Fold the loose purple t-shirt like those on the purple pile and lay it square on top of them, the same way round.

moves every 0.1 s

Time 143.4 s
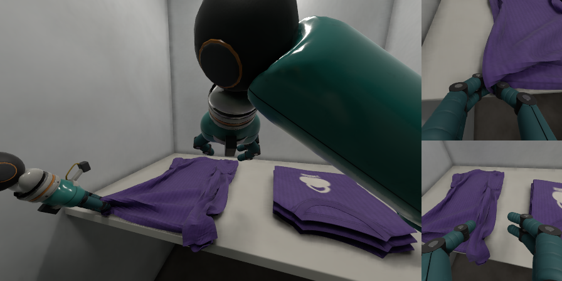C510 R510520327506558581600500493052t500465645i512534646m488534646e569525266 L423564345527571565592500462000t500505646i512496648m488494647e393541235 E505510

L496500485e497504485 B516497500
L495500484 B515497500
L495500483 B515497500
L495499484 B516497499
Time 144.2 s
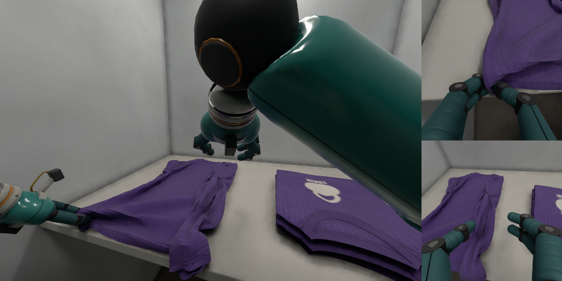C510 R509520326505558581600500494052t500465645i512534646m488534646e568525264 L418564329527571565593500462000t500505646i512496648m488494647e387541219 E505510

L496500487 B512497500
L497500489 B511498500
L497500490 B510499500
L497500492e501502491 B508499500
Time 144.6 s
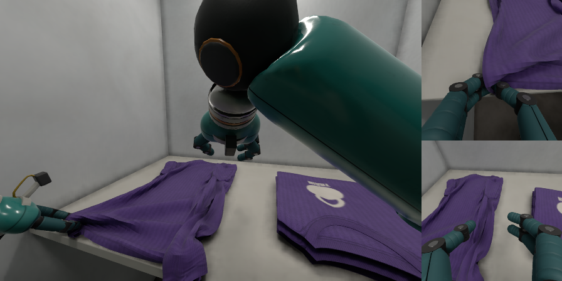C510 R510520327506558581600500493052t500465645i512534646m488534646e569525266 L417564326527571565592500462000t500505646i512496648m488494647e386541216 E505510

L498500494 B506499500
L499499495 B505499499
L499500496 B503499499
hold
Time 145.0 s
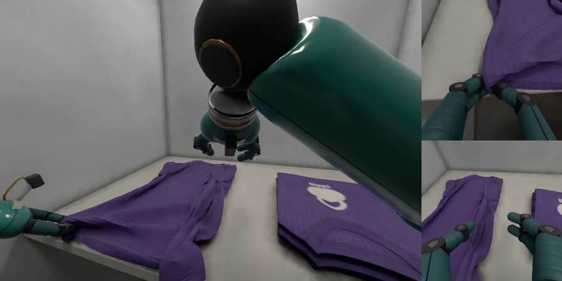C510 R511518326506558581600500493052t500465645i512534646m488534646e570523263 L418562323527571565592500461000t500505646i512496648m488494647e387539213 E505510

hold
hold
hold
hold
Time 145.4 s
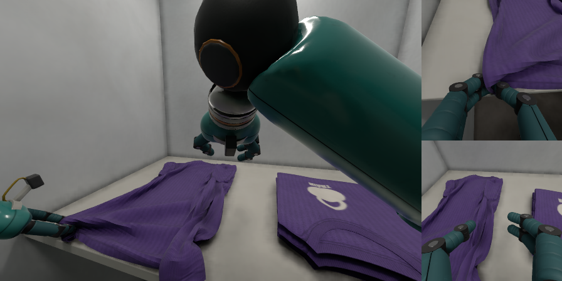C510 R511518325506558581600500493052t500465645i512534646m488534646e570523263 L418562323527571565592500461000t500505646i512496648m488494647e387539213 E505510

Re504494503
Re512482510
R500500500e518472515
R500501500e518467516
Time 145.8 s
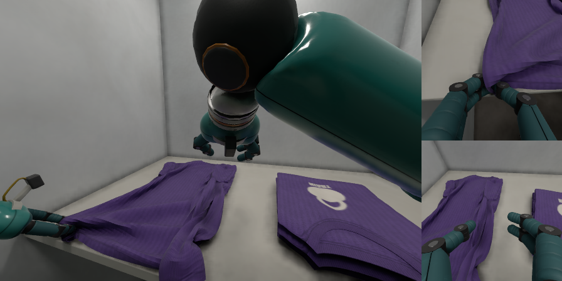C510 R511518325506557582600500493052t500465645i512534646m488534646e574517267 L418562323527571565592500461000t500505646i512496648m488494647e387539213 E505510

Re516465515
Re514464514
R500501499e509474509
hold
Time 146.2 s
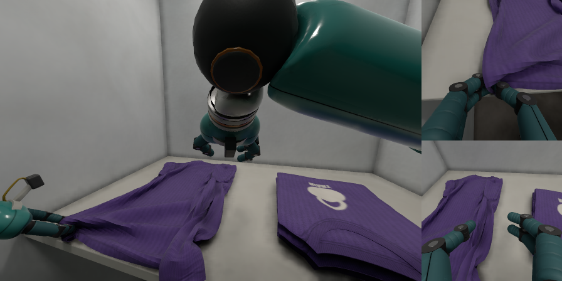C510 R511518325506557582600500492052t500465645i512534646m488534646e580503272 L418562322527571565592500461000t500505646i512496648m488494647e387539213 E505510

R500500500
hold
hold
R498500500498498499500t500499500i500501500
R494500500497496499500t500498500i500502500m500502500e495505500
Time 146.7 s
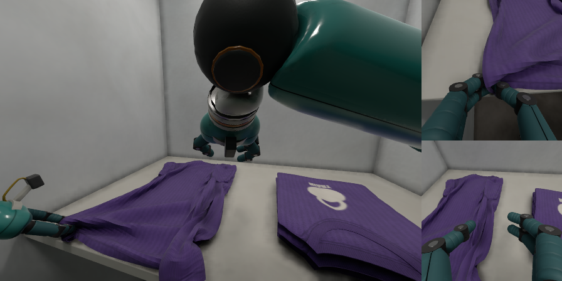C510 R511518325505558581600500494052t500465645i512534646m488534646e580502273 L418562322527571565592500461000t500505646i512496648m488494647e387539213 E505510

R490499499495495498500e491510499
R487500499493493498500t500497500i500503500m500503500e488510499
R485500500492491497500e489503501
R483503499491490497500t500496501i500504501m500504501e491497503
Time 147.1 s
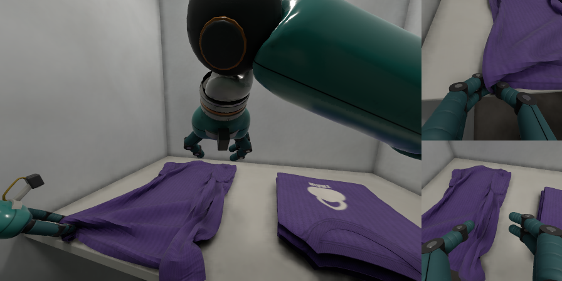C510 R505519325499566575600496504057t500462645i512536646m488536646e576505273 L418562322527571565592500461000t500505646i512496648m488494647e387539213 E505510

R483502499491489497500
R483503500491489497500t500497500i500504500m500504500
R484504500490489497500t500498500
R485505500490490497500t500497500i500503500m500503500
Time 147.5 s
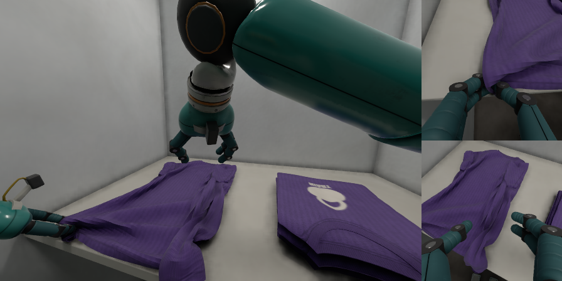C510 R498520325491576564598494521065t500459646i512540647m488540647e571502274 L418562322527571565592500461000t500505646i512496648m488494647e387539213 E505510

R485505500490490497500i500502500
R485506500491489497500t500497500i500503500m500503500
R486506500491489497500
R486507500491489497500t500497500i500503500m500503500
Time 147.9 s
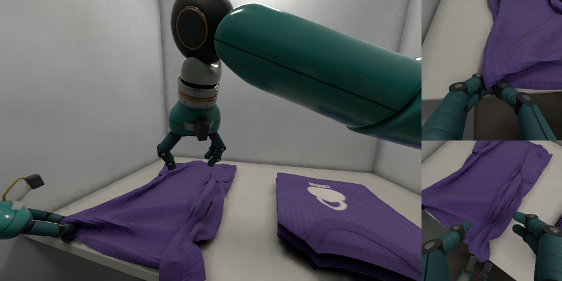C510 R491523324486585550593493537070t500456646i512543647m488543647e567500276 L418562322527571565592500461000t500505646i512496648m488494647e387539213 E505510

R487507501490489497500
R488508501490490497500t500496500i500504500m500504500
R488508501491490497500i500503500m500503500
R488508501491489497500t500497500i500504500m500504500
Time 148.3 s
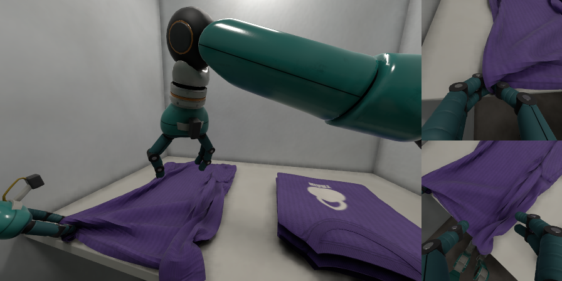C510 R486527324483592535585496552077t500452646i512546647m488546647e561498277 L418562322527571565592500461000t500505646i512496648m488494647e387539213 E505510

R490509502491489496500t500498500
R490509502491489496500t500498500
R491510501493489496500
R491511501495488496500i500501500m500501500
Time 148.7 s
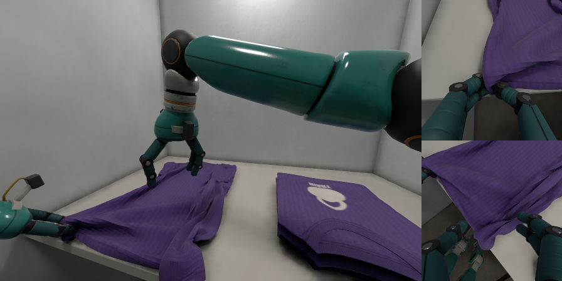C510 R481531325484597520575499566081t500450646i512549647m488549647e553495278 L418562322527571565592500461000t500505646i512496648m488494647e387539213 E505510

R491513501496487495500t500499500
R492514502497487495500t500499500i500501500m500501500
R491516501497487495500i500501500m500501500
R492518501497487495500t500499500i500502500
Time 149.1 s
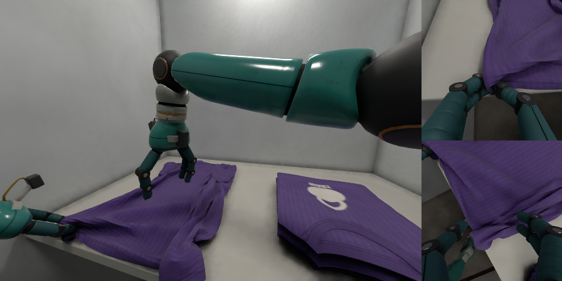C510 R478537325489599511561498580083t500449646i512549647m488549647e545493277 L418562322527571565592500461000t500505646i512496648m488494647e387539213 E505510

R492519502498486495500m500501500
R493521502498486495500t500499500m500502500
R493522501497487495500t500499500
R493522501497487496500t500499500i500501500
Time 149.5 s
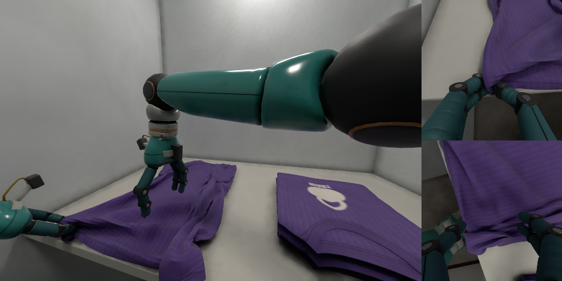C510 R475546325494600505543498590085t500449646i512551647m488551647e535492275 L418562322527571565592500461000t500505646i512496648m488494647e387539213 E505510

R495520501498488496500
R496518502498490496500
R497514502498492497500
R498510500499495498500
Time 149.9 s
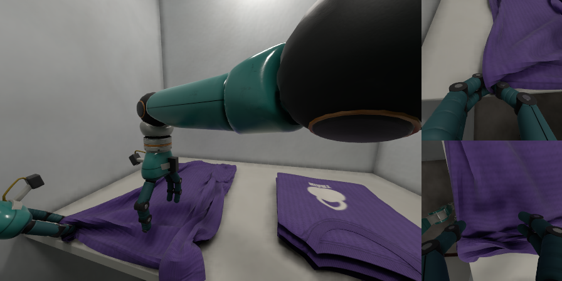C510 R473554326500600500528500596086t500448646i512551647m488551647e524490271 L418562322527571565592500461000t500505646i512496648m488494647e387539213 E505510

R499505500500497499500
hold
hold
hold
R500502500
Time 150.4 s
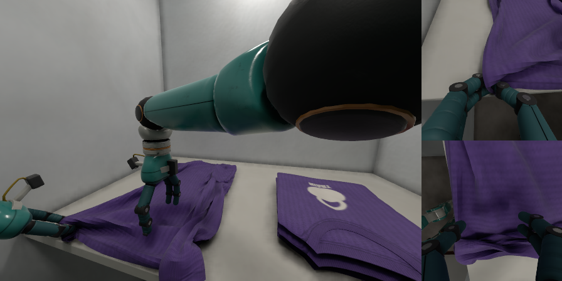C510 R473556326500600500525500597086t500448646i512551647m488551647e522490270 L418562322527571565592500461000t500505646i512496648m488494647e387539213 E505510

R500505500
R500506500
R500506500
R500506500
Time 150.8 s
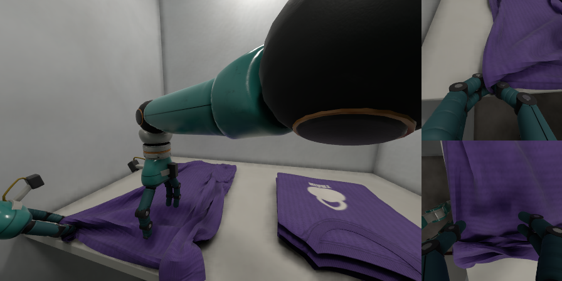C510 R473558326500600500525500597086t500448646i512551647m488551647e521490269 L418562322527571565592500461000t500505646i512496648m488494647e387539213 E505510

R500506500
R500505501
R500505500
R500505500
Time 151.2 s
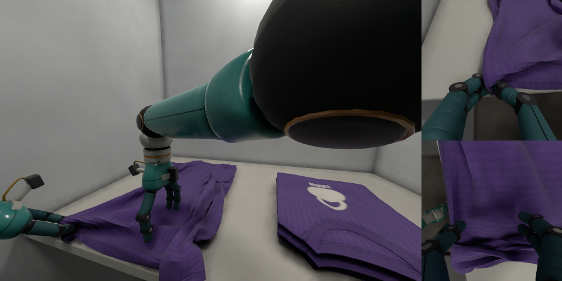C510 R473560326500600500525500597086t500448646i512551647m488551647e519491268 L418562322527571565592500461000t500505646i512496648m488494647e387539213 E505510

R500506500
R499505500
R499506500
R500506500e487496493
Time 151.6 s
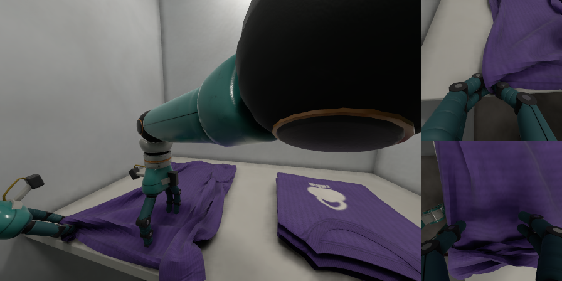C510 R473563326500600500525500597086t500448646i512551647m488551647e516490266 L418562322527571565592500461000t500505646i512496648m488494647e387539213 E505510

R501505500
R500504500
R501504500e504504502
R500503500e507504503
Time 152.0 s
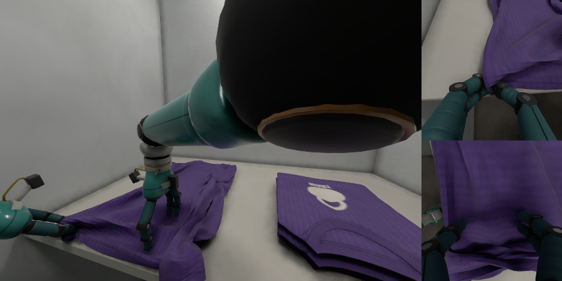C510 R473565326500600500525500597086t500448646i512551647m488551647e515491265 L418562322527571565592500461000t500505646i512496648m488494647e387539213 E505510

R500502500e504503502
Re500500499
R500502499e498499498
Re498499498
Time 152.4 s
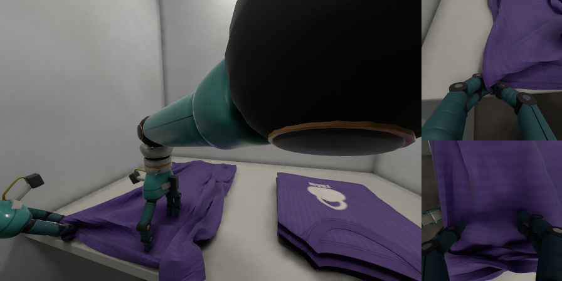C510 R473565325500600500525500597086t500448646i512551647m488551647e515491266 L418562323527571565592500461000t500505646i512496648m488494647e387539213 E505510

R500502500
hold
R500500500
hold
hold
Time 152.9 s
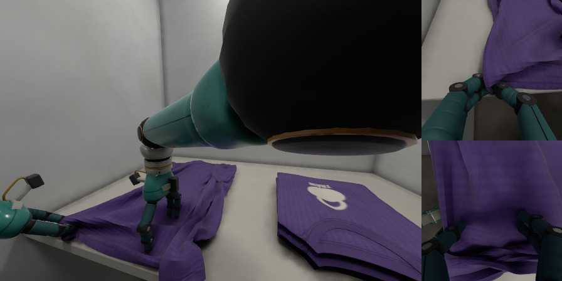C510 R473566325500600500525500597086t500448646i512551647m488551647e514491265 L418562322527571565592500461000t500505646i512496648m488494647e387539213 E505510

R501500500e510504505
R504500499e522508511
R507500498
R507500498
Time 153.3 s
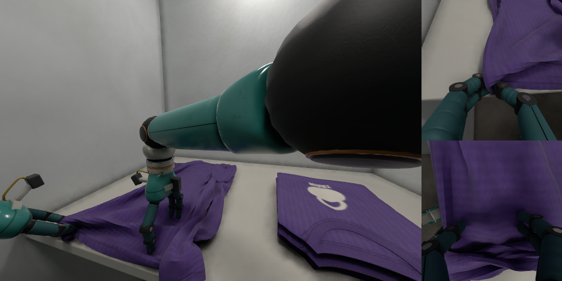C510 R475566325500600500526500597086t500448646i512551647m488551647e522494269 L418562323527571565592500461000t500505646i512496648m488494647e387539213 E505510

R506501498
R505500498
R506500498
R506500499
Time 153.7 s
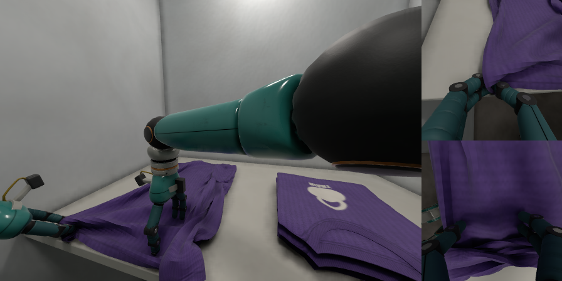C510 R477566324500600500526500597086t500448646i512551647m488551647e528496271 L418562322527571565592500461000t500505646i512496648m488494647e387539213 E505510

R505500499
R505500498
R506500498
R506500499
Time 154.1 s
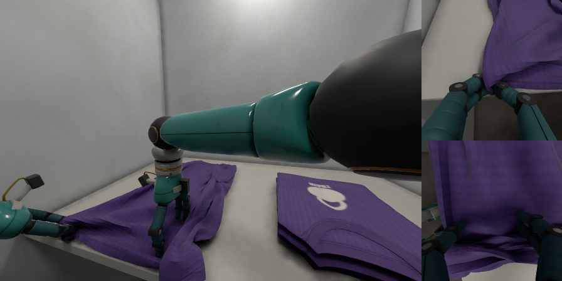C510 R480566324500600500526500597086t500448646i512551647m488551647e533497273 L418562322527571565592500461000t500505646i512496648m488494647e387539213 E505510

R506500499
R506500499
R506500498
R505500498
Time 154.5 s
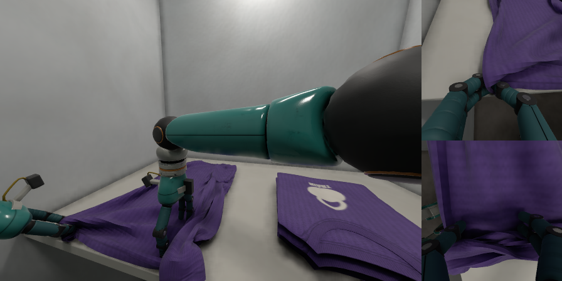C510 R482566323500600500526500597086t500448646i512551647m488551647e537498274 L418562322527571565592500461000t500505646i512496648m488494647e387539213 E505510

R505500499
R505500499
R504500499
hold
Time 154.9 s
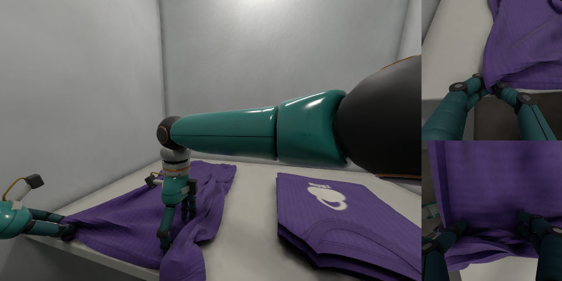C510 R484566323500600500525500597086t500448646i512551647m488551647e540499274 L418562322527571565592500461000t500505646i512496648m488494647e387539213 E505510

hold
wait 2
R501500499
R502500499
R504501499
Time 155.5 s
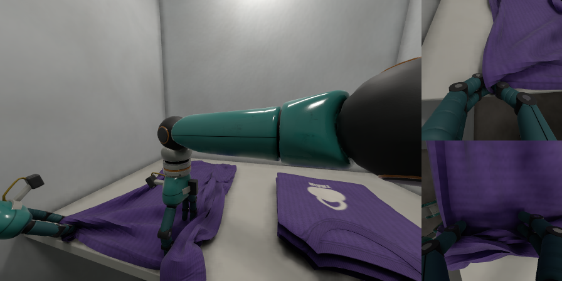C510 R485566322500600500526500597086t500448646i512551647m488551647e541500274 L418562322527571565592500461000t500505646i512496648m488494647e387539213 E505510

R505500499
R506500498
R506500498
R506500498
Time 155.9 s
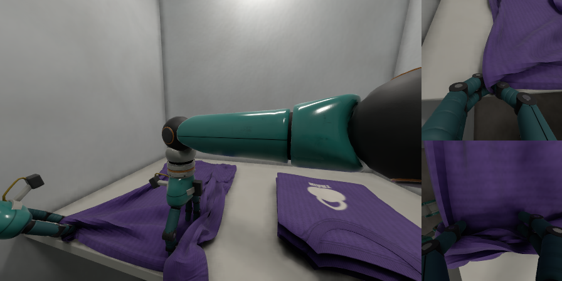C510 R487566321500600500525500597086t500448646i512551647m488551647e544500275 L418562322527571565592500461000t500505646i512496648m488494647e387539213 E505510

R505500499
R505500499
R505500498
R506500498
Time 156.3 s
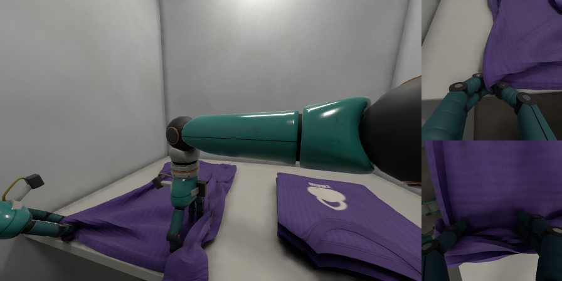C510 R489566321500600500526500597086t500448646i512551647m488551647e547501275 L418562322527571565592500461000t500505646i512496648m488494647e387539213 E505510

R506500499
R506500499
R505500498
R506500498
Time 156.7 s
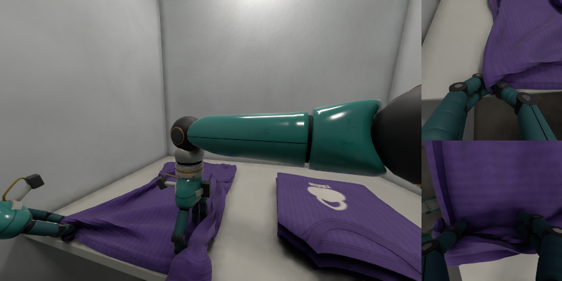C510 R492566320500600500525500597086t500448646i512551647m488551647e551502275 L418562322527571565592500461000t500505646i512496648m488494647e387539213 E505510

R506500498
R506501499
R505500499
R505500498
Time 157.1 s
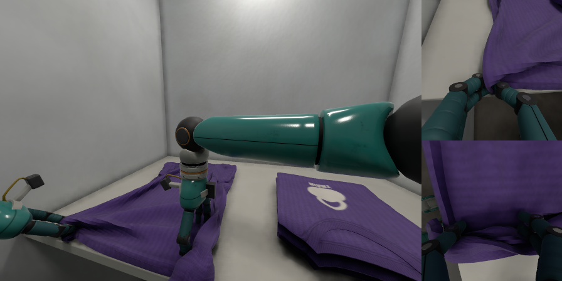C510 R494566319500600500525500597086t500448646i512551647m488551647e554503275 L418562322527571565592500461000t500505646i512496648m488494647e387539213 E505510

R506500498
R506500499
R505500499
R505500498
